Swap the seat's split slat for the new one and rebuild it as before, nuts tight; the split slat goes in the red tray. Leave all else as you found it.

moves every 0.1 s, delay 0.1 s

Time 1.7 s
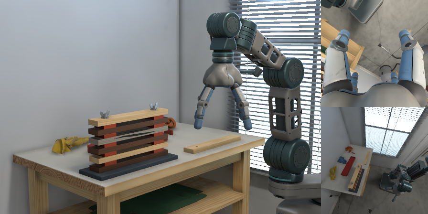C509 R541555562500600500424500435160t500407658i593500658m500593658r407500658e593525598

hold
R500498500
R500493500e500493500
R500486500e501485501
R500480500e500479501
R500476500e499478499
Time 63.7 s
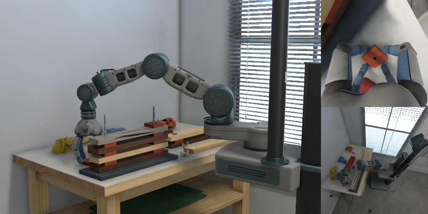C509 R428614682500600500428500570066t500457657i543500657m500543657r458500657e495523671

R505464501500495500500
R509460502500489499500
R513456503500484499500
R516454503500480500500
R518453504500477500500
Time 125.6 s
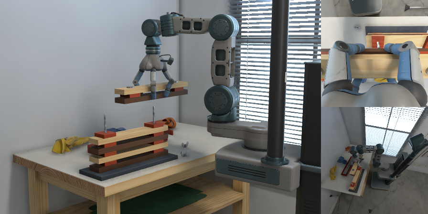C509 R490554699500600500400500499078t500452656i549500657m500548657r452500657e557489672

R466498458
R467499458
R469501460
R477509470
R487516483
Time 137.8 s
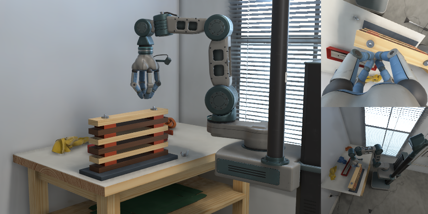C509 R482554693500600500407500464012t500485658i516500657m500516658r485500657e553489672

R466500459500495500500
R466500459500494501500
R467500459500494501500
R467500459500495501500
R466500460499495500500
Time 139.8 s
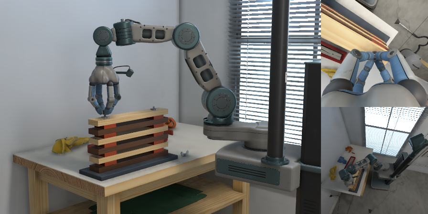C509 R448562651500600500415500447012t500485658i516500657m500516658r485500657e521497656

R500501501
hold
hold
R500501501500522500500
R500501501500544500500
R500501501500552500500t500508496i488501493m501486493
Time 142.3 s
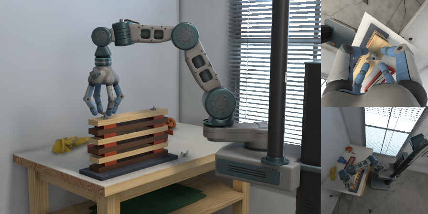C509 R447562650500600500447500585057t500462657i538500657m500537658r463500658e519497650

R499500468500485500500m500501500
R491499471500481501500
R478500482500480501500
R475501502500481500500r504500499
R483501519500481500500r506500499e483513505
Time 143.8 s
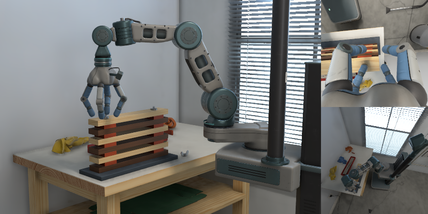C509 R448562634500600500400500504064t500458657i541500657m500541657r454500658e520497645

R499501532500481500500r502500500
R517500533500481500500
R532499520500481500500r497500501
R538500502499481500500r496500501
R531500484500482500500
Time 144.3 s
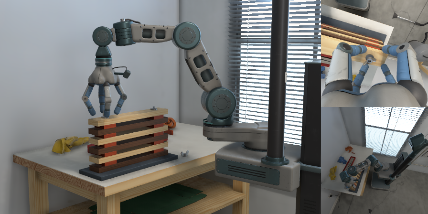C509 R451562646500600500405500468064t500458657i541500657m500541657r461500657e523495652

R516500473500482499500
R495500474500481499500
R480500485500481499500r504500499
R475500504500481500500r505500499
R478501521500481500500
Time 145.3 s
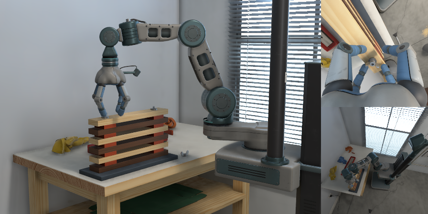C509 R456562651500600500450500413064t500458657i541500657m500541657r458500658e528494658

R515500478500482499500
R495501477500481499500r504500499
R479500484500481500500r505500499
R470501501500481500500r502500499
R471501521500481500500
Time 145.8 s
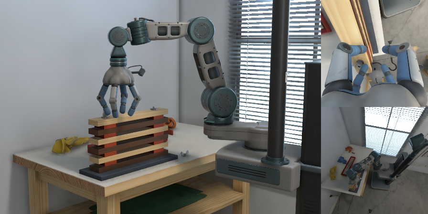C509 R460562644500600500483500401064t500458657i541500657m500541657r461500657e531493656

R486501536500481500500r496500501
R504500540500481500500r496500501
R521500529500481500500r496500501
R530500513500482500500
R525500493500482500500
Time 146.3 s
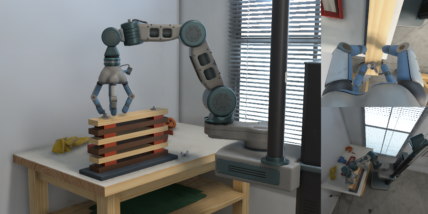C509 R457563658500600500520500402064t500458657i541500657m500541657r456500658e529494663

R513499479500481500500r504500499
R493500475500480500500r505500499
R477501480500480500500r503500499
R469501499500481499500
R469502514500483500500r497500501
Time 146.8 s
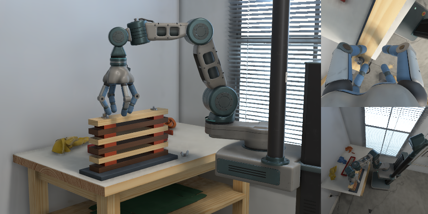C509 R459562651500600500553500415064t500458657i541500657m500541657r462500656e531493662

R476503507500489500500r496500501
R484505492r496500501
R492504488r498500501
R497501494
R500499500
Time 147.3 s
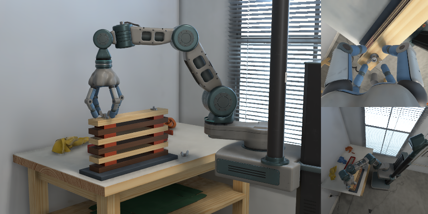C509 R448564650501600500567500426064t500458657i541500657m500541657r458500657e520498660

Rr501500500
hold
hold
Rt500512500i488500500m500488500r513500500
hold
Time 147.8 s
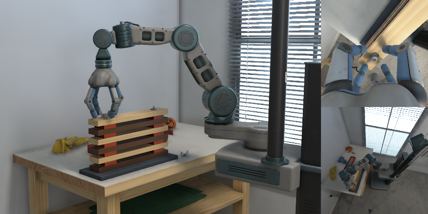C509 R448564651500600500567500425064t500458657i541500657m500541657r458500658e520498660

Rt500512500i488500500m500488500r513500500
Rt500512500i487500500m500488500r513500500
Rt500512500i488500500m500488500r513500500
Rt500512500i487500500m500488500r513500500
Rt500506500i494500500m500489500r507500500
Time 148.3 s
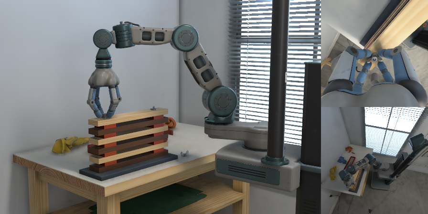C509 R448564651500600500567500425028t500477658i524500658m500524658r477500658e520498660

Rt500505500i494500500m500495500
Rt500502499i497500499m500498499r504500498
Rt500505497i492500496m500495496r509500495
Rt500507496i489500494m500490494r513500493
hold
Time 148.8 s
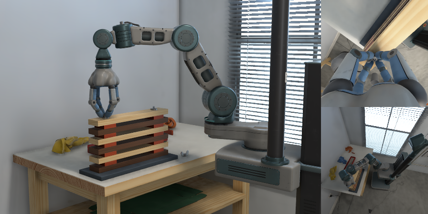C509 R448564650500600500567500425013t500484657i516500658m500516657r483500658e520498660

R500499500500511501500t500507497i488500494m500489495r513500494
R500499501500531501500t500508496i487500493m500488494r514500493
R500499500500545500500t500506497i490500495m500491496r511500495
R500499500500550500500m500491495r512500494
R500499500500551500500t500507496i488500493m500489494r513500493
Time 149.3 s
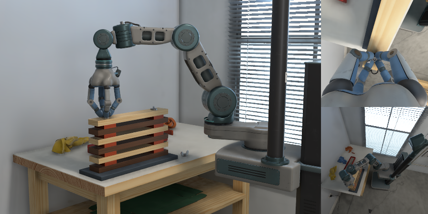C509 R448564650500600500524500403012t500485657i516500657m500516657r484500658e520498659

R500499500500550500500t500508496i486500493m500488494r515500493
R500499500500550500500t500509496i485500492m500487493r516500492
R500499500500550500500
R500499500500550500500r515500492
R500499500500550500500
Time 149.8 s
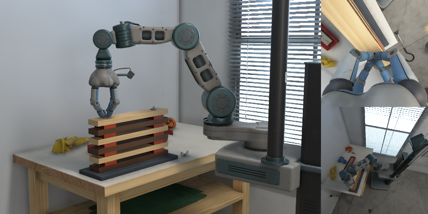C509 R448564650500600500436500423012t500485657i516500657m500515656r485500658e520497656

R500499500500551500500
R500499500500551500500
R500499500500550500500e500499490
R500499500500550500500t500506497i490500495m500492496r511500495
R500499500500550500500i488500494m500491496r512500494
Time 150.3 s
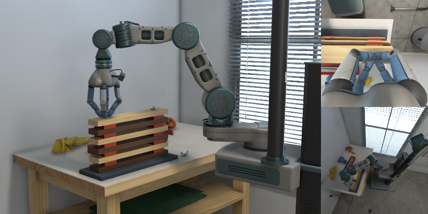C509 R448564650500600500400500506011t500485657i516500657m500515656r484500658e520497652

R500499501500550500500t500508496i487500493m500489495r514500493
R500499501500551500500t500507497i488500494m500491496r513500494
R500499500500551500500t500508496i487500493m500489495r514500493
R500499501500551501500t500509495i485500492m500488493r516500491
R500499501501551501500
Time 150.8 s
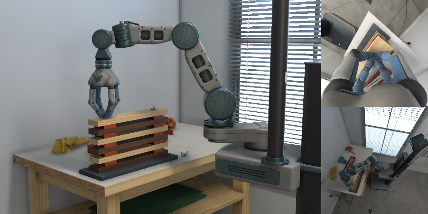C509 R448564650500600500446500584012t500485657i516500657m500515657r484500658e520497649

R500499500500539500500
R500499500500520500500m500488494
hold
hold
hold
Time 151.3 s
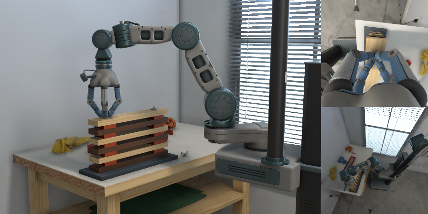C509 R448564650500600500488500599011t500485657i516500657m500515656r484500658e520497647

R500498501500512500500
R500498501500522500500
R500499501500517500500
hold
hold
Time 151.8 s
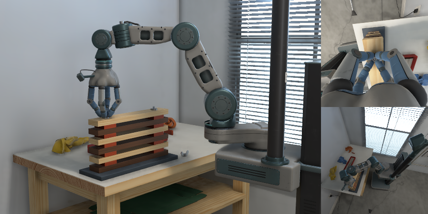C509 R448564650500600500508500600011t500485657i516500657m500515656r484500658e520497646

R500498501t500506497i489500494m500491496r512500494
Rt500502499i496500498m500497499r504500498
Rt500499500i501500500m500501500r499500500
Rt500497500i503500500m500503500r497500500
R500498501t500495500i505500500m500505500r495500500
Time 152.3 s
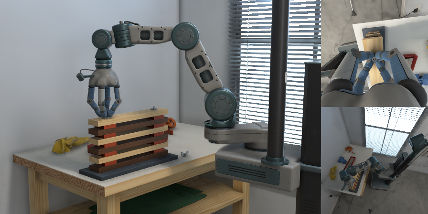C509 R448564650500600500508500600014t500483657i517500657m500517657r483500658e520497646

R501496500500501500500t500493500i507500500m500507500r492500499
R501485500i507500499r493500499
R504474502500498500500r496500499
R517476512500491500500i502500500r499500500
R531485523500484500500i499500500r501500500
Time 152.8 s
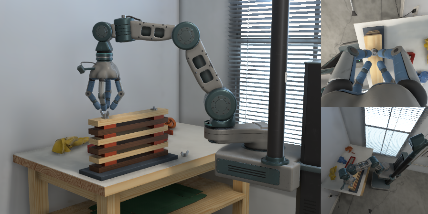C509 R449557652500600500506500600029t500476657i526500657m500524657r475500657e521496647

R541492530500480500500
R544497532500478499500
R545500533500477499500
R545500534500477499500
R545500534500477499500
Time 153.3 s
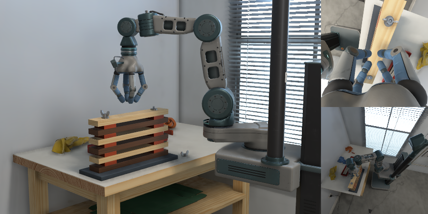C509 R472554668499600500468500595029t500476657i524500657m500524657r476500657e541490652

R545500533500476499500
R545500533500476499500
R545500533500477499500
R545502534500477499500
R544505533500475499500e527505502
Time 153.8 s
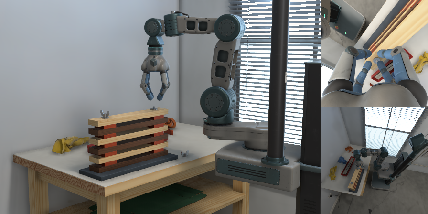C509 R496554686499600500431499572029t500476657i524500657m500524657r476500657e561490656

R542514532500474499500
R539524529501474499500
R533534525501474499500
R527542520500474499500
R521547516500475499500
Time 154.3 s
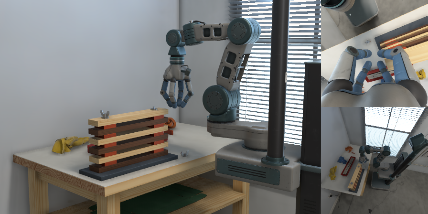C509 R516566702499600500405499531029t500476657i524500657m500524657r476500657e574493659

R518548513501477500500
R513542510501483500500
R509533506500489500500
R504518503500494500500
R501505501
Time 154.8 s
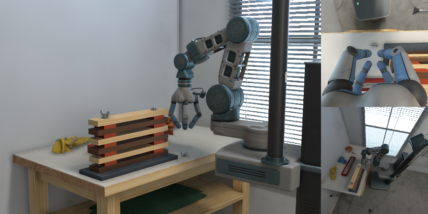C509 R524588708500600499400500499029t500476657i524500657m500524657r476500657e574491666

hold
hold
R500500500
hold
R499503501e505499510
R499509501e512498528
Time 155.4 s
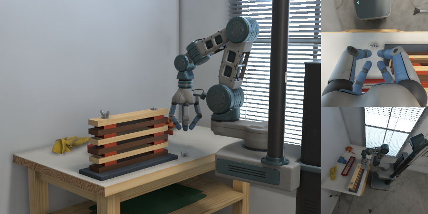C509 R524589708500600500400500498029t500476657i524500657m500524657r476500657e574491666

R501514501e513496537
R501515500e508496532
R500518499e500497527
R499526499e490497528
R500533500e482498527
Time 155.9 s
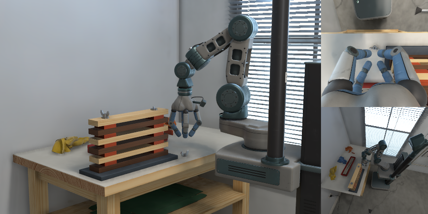C509 R524597708500600500400500499029t500476657i524500657m500524657r476500657e577490682

R501535500e477501523
R500533500e475504518
R500529500e476505514
R500522500e482505510
R500511500e491503505
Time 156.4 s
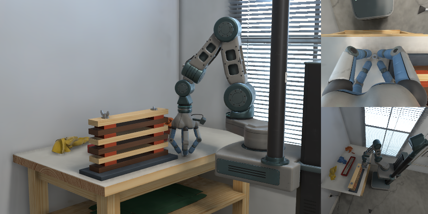C509 R524615708500600500400500499029t500476657i524500657m500524657r476500657e564491693

Re498501502
hold
hold
Rt500504500i496500500m500496500r504500500
hold
Rt500504500r504500500
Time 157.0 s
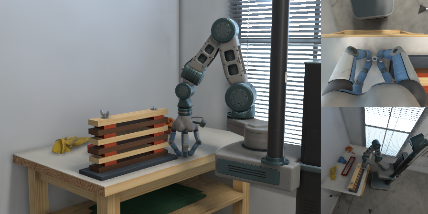C509 R524617708500600500400500499026t500478657i523500657m500522657r477500657e562491695

Rt500504500i496500500m500496500r504500500
Rt500504500m500496500r504500500
Rt500504500i496500500m500496500r504500500
Rt500504500i496500500m500496500r504500500
Rt500499500i496500500m500501500r504500500
Rt500501500i499500500m500499500r501500500
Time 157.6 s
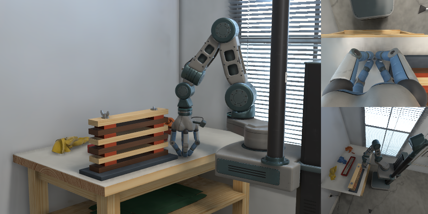C509 R524616708500600500400500499014t500484658i517500657m500517658r483500658e562491695

Rt500504498i496500497m500494497r505500497
Rt500507497i491500495m500489495r509500495
Rt500508496i488500494m500487494r512500494
Rm500488494
hold
hold
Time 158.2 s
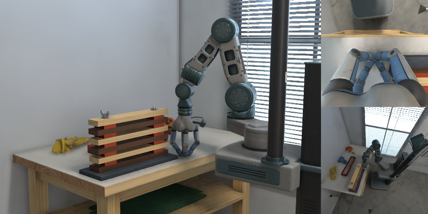C509 R524617708500600500400500499012t500485657i516500657m500516657r485500657e562491695

R500488500i490500495
R500474500e529496497
R500462500e540496498
R501455500500499500500e541497496
R500450500500498500500
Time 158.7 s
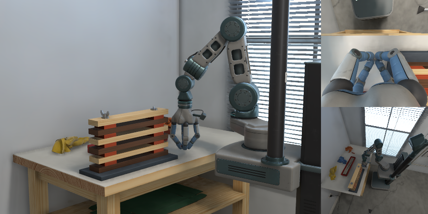C509 R524607708500600500400500498012t500485657i516500657m500516657r485500657e573490694

R499447500500498499500
R500446500500498499500
R499446500500498500500
R498446499499498500500
R495447498499498499500
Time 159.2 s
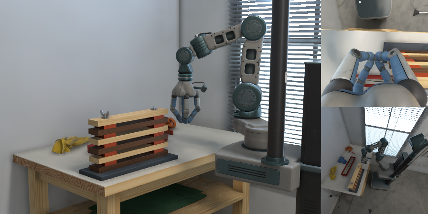C509 R524578708499600501400499495012t500485657i516500657m500516657r485500657e590489690

R484452495500497499500
R472460490500497499500
R460474486500498499500
R452487483500498500500
R448496482500497500500
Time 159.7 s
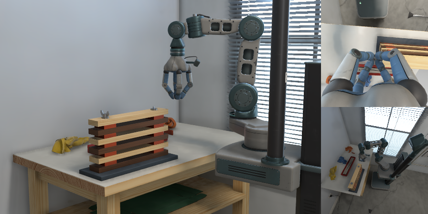C509 R513555704500600500400500491012t500485657i516500657m500516657r485500657e584489689

R451501483
R464512487500499500500
R479519492
R492514497
hold
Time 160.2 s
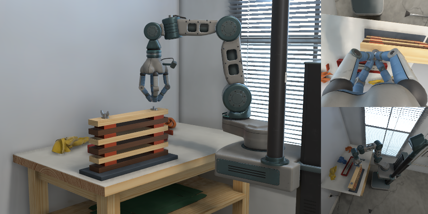C509 R492558696501600500401501487012t500485657i516500657m500516657r485500657e563490688

hold
hold
R500502501500500501500
R501504502
R501504501
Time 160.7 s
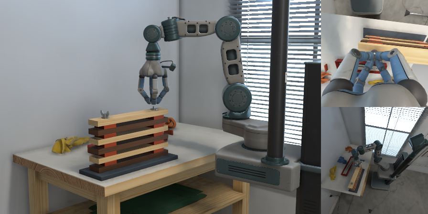C509 R492560696500600500401500487012t500485657i516500657m500516657r485500657e563490688

R500504500
R500505500
R500505500
R500504500
R500502501
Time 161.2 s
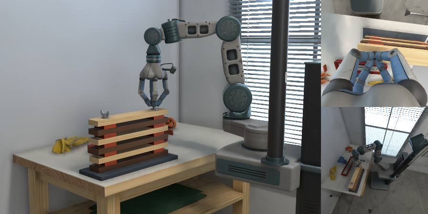C509 R492562696500600500401500487012t500485657i516500657m500516657r485500657e563490688

hold
hold
R500501501500522500500
R500501501500544500500
R500501501500552500500
R500501501500553500500e499500500
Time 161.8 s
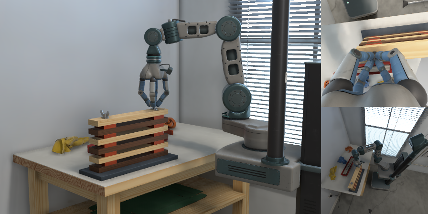C509 R492562696500600500402499518012t500485657i517500657m500516657r486500657e564490688

R499501501500553500500
R499501501500553500500
R499501501500554500500
R499501502500550501500
R499501502500531501500
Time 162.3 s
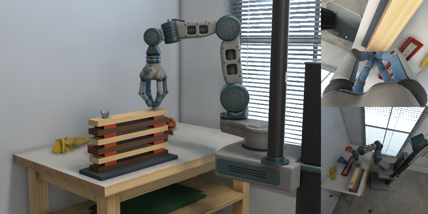C509 R492562695500600501460500592012t500485657i517500657m500516657r486500657e563490686

R499501502500512500500
hold
Ri490500495m501489494r510500494
Rt500506497i492500497m501492496r508500496
R499500502t500502499i497500499m500497499r503500499
Rt500499500i501500500m500501500r499500500
Rt500497500i503500500m500503500r497500500
R500500501t500495500i505500500m500505500r495500500
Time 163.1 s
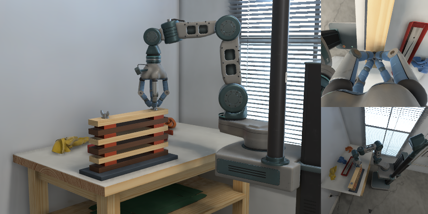C509 R492562696500600500487500599014t500483657i517500657m500516657r484500657e563489686

Rt500484499i517500500m500517500r481500500
R498499500t500475499i522500500m500523500r476500500
R490498498t500481500m500520500r480500500
R483497494500499500500r489500500
R483498481500492500500t500499500
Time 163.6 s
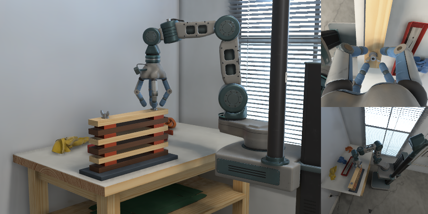C509 R490562696500600500487500599058t500460657i537500657m500536657r463500657e561490686

R486499471500485500500
R480499478500481500500
R472500493500481500500t500500501
R478501511500481500500r504500499
R493501524500481501500r506500499
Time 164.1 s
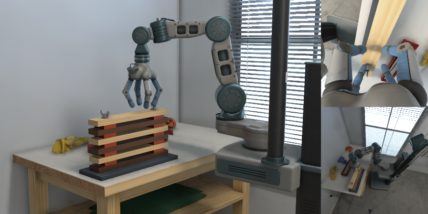C509 R479561687501600501462500593064t500458657i541500657m500541657r454500658e551491683

R514500524499481501500
R529501516499481500500
R535500496500481500500
R532500479500481500500r496500501
R517500467500481500500r495500501
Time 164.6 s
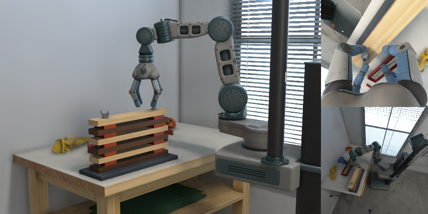C509 R486562694500600500432500573064t500458658i541500657m500541657r463500656e558490686

R499500465500481499500
R482501476500481499500r499500501
R474501492500481500500r502500500
R480500513500481500500r504500500
R492500527500481500500r505500499
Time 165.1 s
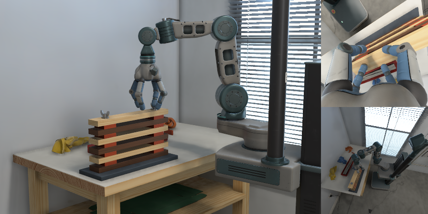C509 R485562681500600501410500544064t500458658i541500657m500541657r455500658e557490683

R512501529499482500500
R529501522499482501500
R537500504500481501500r497500501
R536500486500481500500r496500501
R521500473500481499500
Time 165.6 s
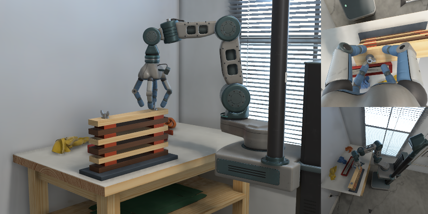C509 R492562691499600500400499510064t500458658i541500657m500541657r461500657e565489687

R503500469500481499500r499500500
R485500478500481499500r502500499
R475500494500481500500r504500499
R478500514500481500500r505500499
R489501529500481500500
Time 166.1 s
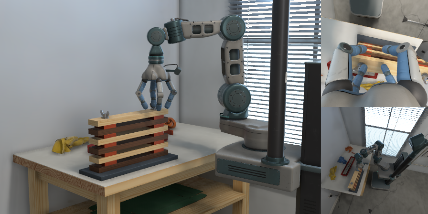C509 R493562680500600500403500474064t500458658i541500657m500541657r458500658e565489685

R509501534500481500500r499500500
R526500529500481500500r497500500
R536500511500482500500
R536500493500482500500r497500501
R522500479500481500500
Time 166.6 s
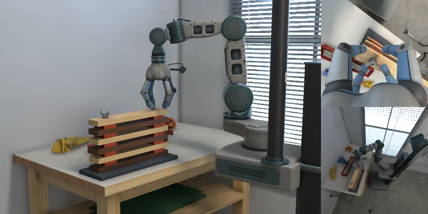C509 R499562693500600500419500442064t500458658i541500657m500541657r458500657e571489688

R504500474500481499500
R485501481500481499500r504500499
R473500494500481500500r505500499
R474500514500480500500
R483501531500481500500
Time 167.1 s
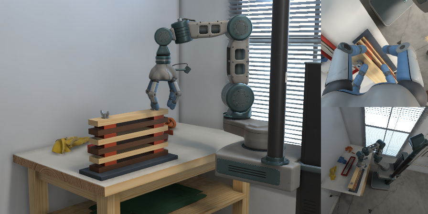C509 R500562684500600500444500417064t500458658i541500657m500541657r461500657e571489687

R502501537500481500500r497500501
R520500533500481500500r496500501
R531500517500482500500r496500501
R532500500500482500500
R520500483500481500500
